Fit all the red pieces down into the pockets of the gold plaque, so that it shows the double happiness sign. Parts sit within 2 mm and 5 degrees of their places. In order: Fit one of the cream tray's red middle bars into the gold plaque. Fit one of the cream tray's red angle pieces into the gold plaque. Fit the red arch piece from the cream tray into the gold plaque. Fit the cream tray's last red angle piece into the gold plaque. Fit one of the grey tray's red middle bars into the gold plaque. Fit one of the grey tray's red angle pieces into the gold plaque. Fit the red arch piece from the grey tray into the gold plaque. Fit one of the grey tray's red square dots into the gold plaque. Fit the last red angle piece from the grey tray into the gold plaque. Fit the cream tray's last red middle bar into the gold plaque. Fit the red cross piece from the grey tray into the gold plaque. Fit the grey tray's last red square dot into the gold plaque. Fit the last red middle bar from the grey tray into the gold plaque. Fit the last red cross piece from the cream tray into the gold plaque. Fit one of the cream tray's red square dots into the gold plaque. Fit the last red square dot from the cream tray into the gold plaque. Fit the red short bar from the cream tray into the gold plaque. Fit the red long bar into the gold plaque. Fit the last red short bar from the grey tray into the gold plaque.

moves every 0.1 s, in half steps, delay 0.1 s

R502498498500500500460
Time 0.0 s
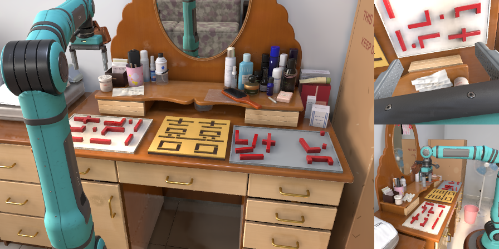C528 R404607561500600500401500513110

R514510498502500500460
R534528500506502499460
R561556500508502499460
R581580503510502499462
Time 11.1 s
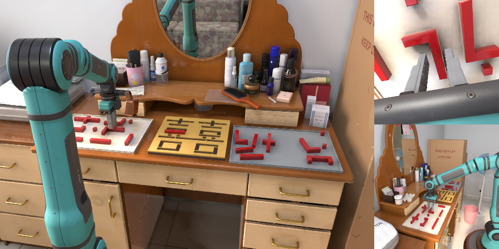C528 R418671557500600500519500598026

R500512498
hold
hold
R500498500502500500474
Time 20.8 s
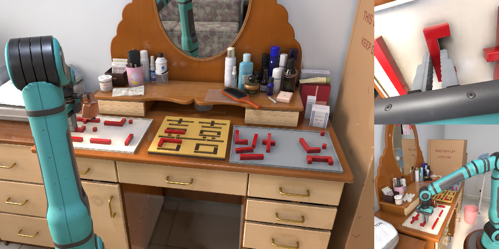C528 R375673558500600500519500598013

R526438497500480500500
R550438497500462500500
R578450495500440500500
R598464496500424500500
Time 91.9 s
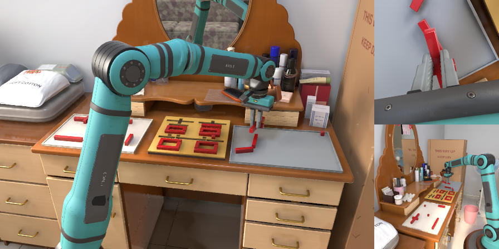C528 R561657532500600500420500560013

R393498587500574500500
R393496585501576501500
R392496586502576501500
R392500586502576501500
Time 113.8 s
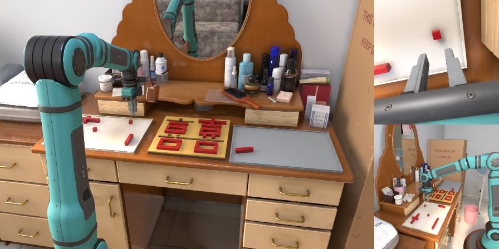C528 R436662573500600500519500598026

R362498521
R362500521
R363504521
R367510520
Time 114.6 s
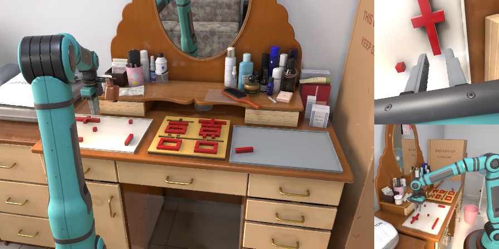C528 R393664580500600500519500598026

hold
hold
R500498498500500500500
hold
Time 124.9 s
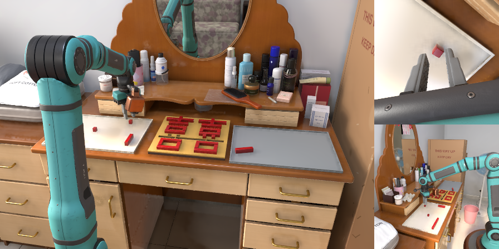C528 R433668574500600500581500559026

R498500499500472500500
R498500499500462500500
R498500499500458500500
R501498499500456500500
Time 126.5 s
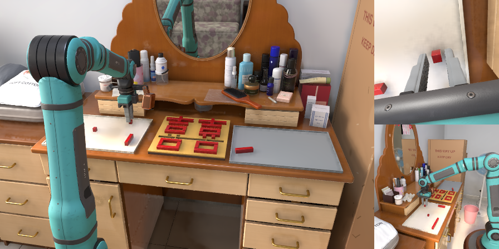C528 R433672574500600500519500598026

hold
hold
R502498498500500500474
hold
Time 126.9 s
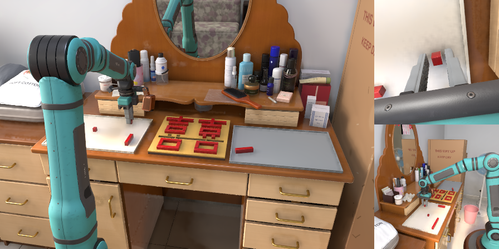C528 R433673574500600500519500598026

hold
R500498500
hold
hold
R500476498
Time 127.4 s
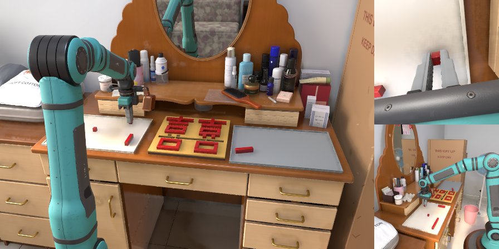C528 R433673574500600500519500598013

R503454495502498500500
R525436483502482500500
R550434466500462500500
R579450450500438500500
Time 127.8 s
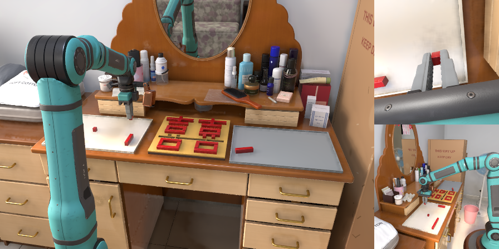C528 R435666573500600500514500599013

R598466437500424500500
R609482430500414500500
R613492428500410500500
R614496427500408498500
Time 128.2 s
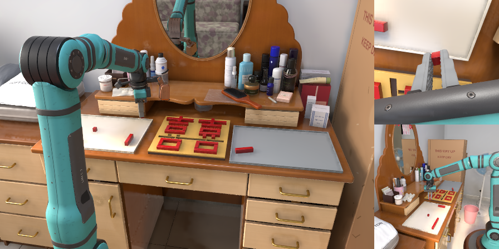C528 R450661564499600500473500596013

R613498428501408498500
R613500425501408498500
R613500427501408498500
R609508429499408499500
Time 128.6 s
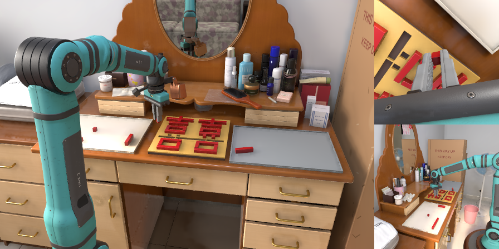C528 R469661552499600500429499570013

R601514434499410498500
R582522446499424498500
R559524460499442498500
R534520477499464498500
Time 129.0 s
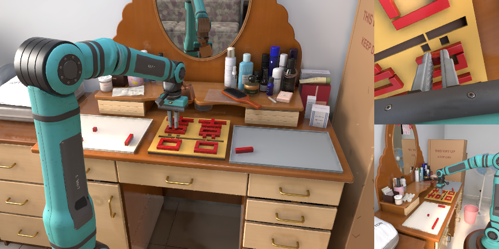C528 R485664542499600500404499530013

hold
hold
R500498498
hold
hold
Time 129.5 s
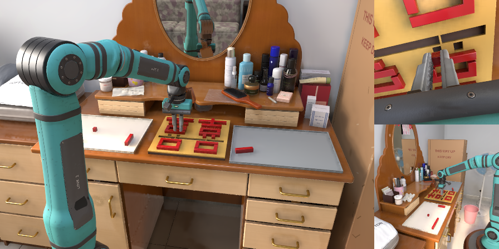C528 R488666540500600499402500518013

hold
hold
R498496498
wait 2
R498508498
R498518498
R498524498
R498522498
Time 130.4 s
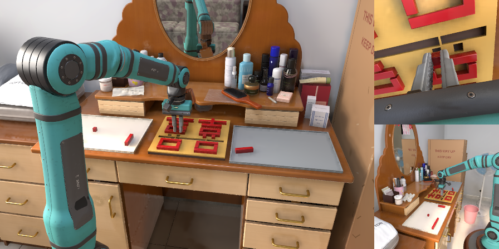C528 R488668540500600499402500519013

R498522498
R498520498
hold
R500506498
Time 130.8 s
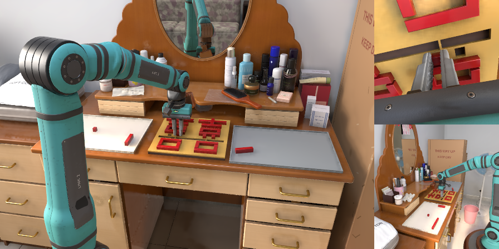C528 R488672540500600499402500519013

hold
hold
R500502498500500500513
R500500498
R500498498
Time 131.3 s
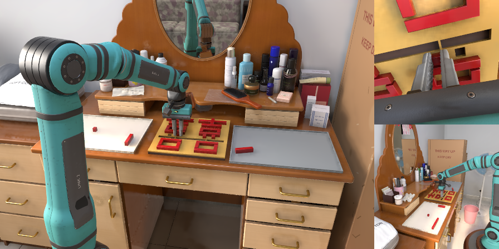C528 R488672540500600499402500519023

hold
R498494498
hold
hold
hold
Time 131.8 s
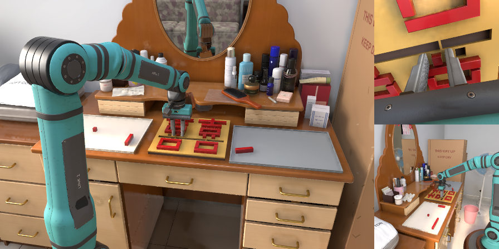C528 R488672540500600499402500519026

hold
R498480498
R494464499
R467448506
R435446512502502500500
R400456519
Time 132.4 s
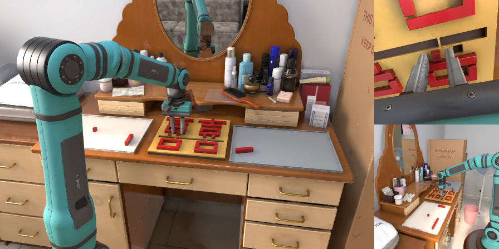C528 R487668541500600500402500519026

R378468521500504500500
R366484524
R362492525500504502500
R362496524500504502500
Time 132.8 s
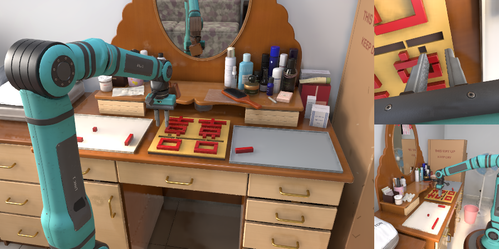C528 R469662544500600500402501520026

R360498525500504502500
R360500526500504502500
R360500527500504502500
R360500525
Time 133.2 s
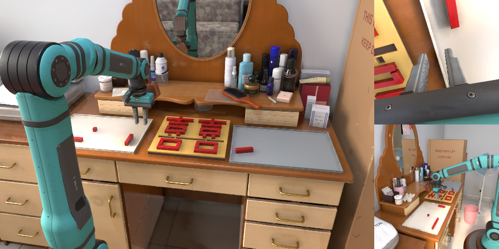C528 R447662548500600499402500522026

R360498524500504502500
R362500525
R362504525500504502500
R366512525500504502500
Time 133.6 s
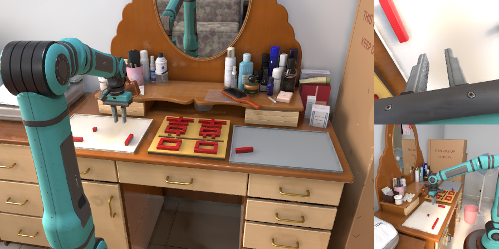C528 R425662553500600500403500524026

R374520523500504500500
R399526518500504500500
R427530513
R460524507501502502500
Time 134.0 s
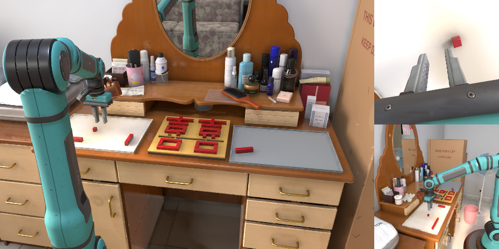C528 R405664557501600499403501526026

hold
hold
hold
R499498498
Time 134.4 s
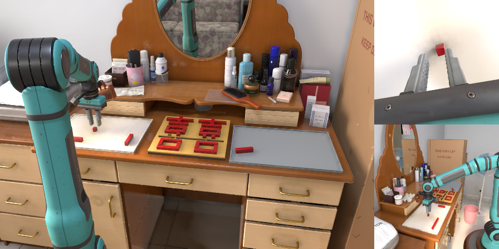C528 R399668558500600500404500527026

hold
R496500499500494500500
R489502497500486500500
R487510497500482500500
R491520496
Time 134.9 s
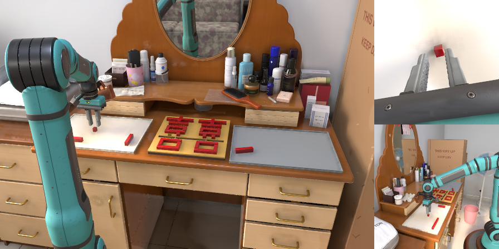C528 R398668558500600500403500523026

R497524497500492500500
R500524498
R500516498
hold
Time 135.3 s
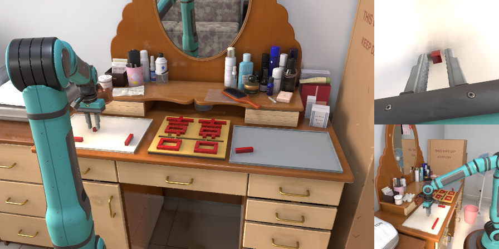C528 R398672557500600499402500518026

R502502498
hold
R502498500502500500474
hold
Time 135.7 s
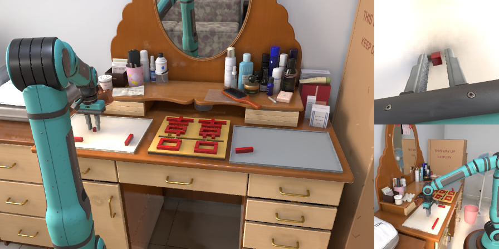C528 R398673557500600499402500518026

R500498498
hold
hold
hold
hold
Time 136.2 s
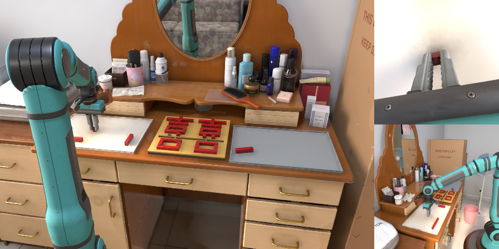C528 R398673557500600500402500518013

hold
R502498500
hold
R504498499
hold
R502498498
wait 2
R500476498
R506454497
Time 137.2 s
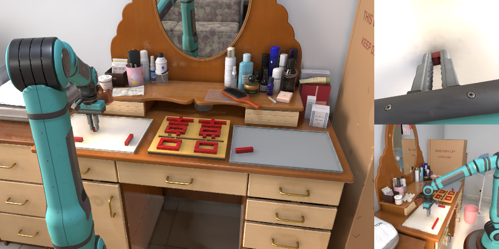C528 R398673557500600500402500518013

R533436492
R567434486
R604448479
R625466475
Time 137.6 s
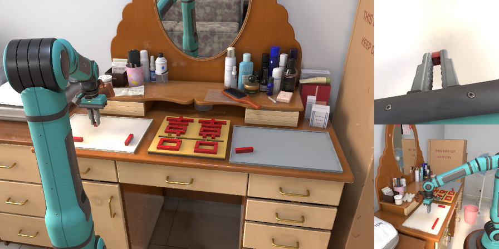C528 R402665557500600500402500518013

R639482472
R643492471
R645496469
R645498469
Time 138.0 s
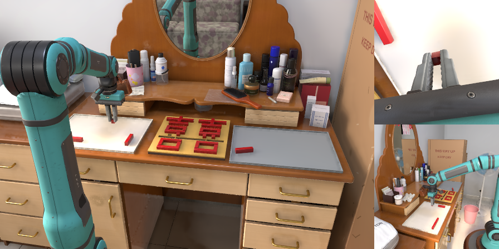C528 R423661553499600500402499518013

R645498469
R647498471
R645500471
R645502471
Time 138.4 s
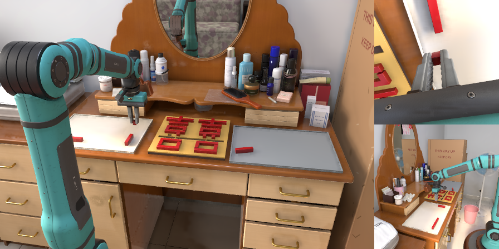C528 R446661548499600500402499518013

R641508472
R633516473
R608524478
R578528483
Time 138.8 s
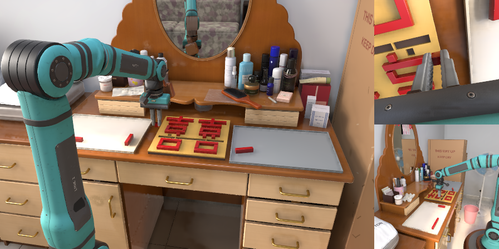C528 R469662544499600500402499518013

R545522490
hold
R506504497500500500500
hold
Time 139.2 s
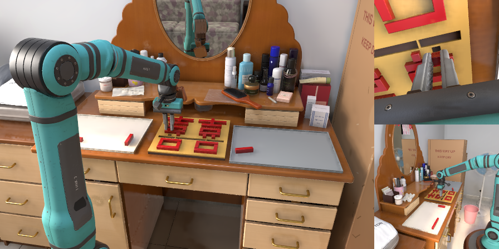C528 R479666542500600500402500518013

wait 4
R498496498
hold
hold
R498508500
R498518500
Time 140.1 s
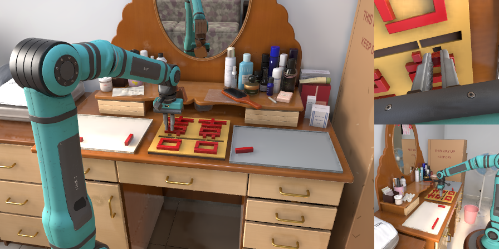C528 R479666542500600500402500518013

R498524498
R498524498
R498520498
R498518498
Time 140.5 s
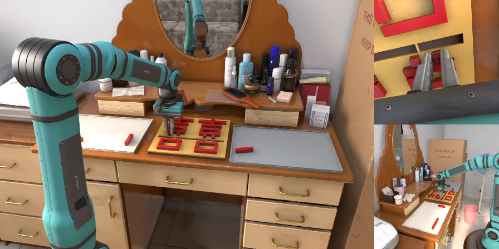C528 R479670542500600500402500518013

R498512498
hold
R500504498
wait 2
R500502498500500500513
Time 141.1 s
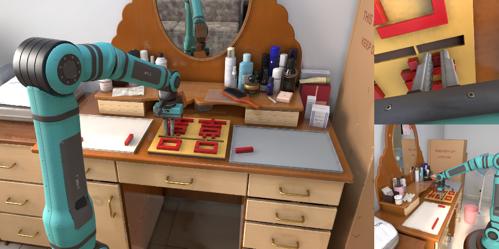C528 R479672542500600500402500518013

R500500498
R498498498
hold
hold
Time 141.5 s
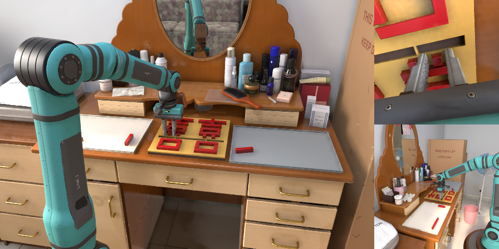C528 R479672542500600500402500518026

hold
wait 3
R500482498
R496464499
R469450496500502500500
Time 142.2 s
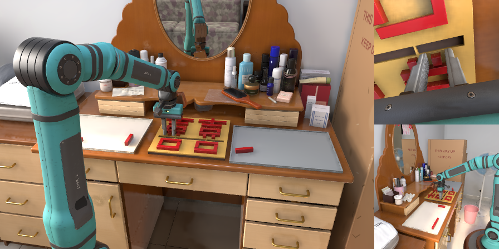C528 R479671542500600500402500518026

R438448495
R405460491
R384474492500502500500
R374486490
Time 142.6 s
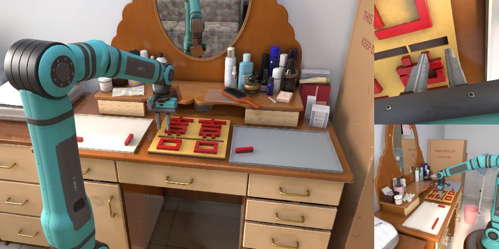C528 R471664541500600500402500519026

R371496488500502500500
R375506488500502500500
R383516489
R404524491500504502500
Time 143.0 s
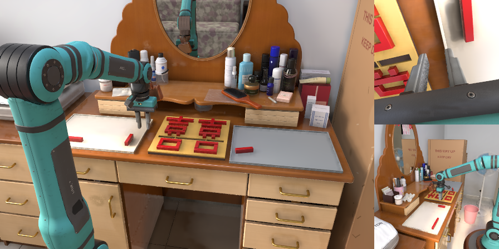C528 R451663540501600500402501520026

R431528494
R460522496
hold
hold
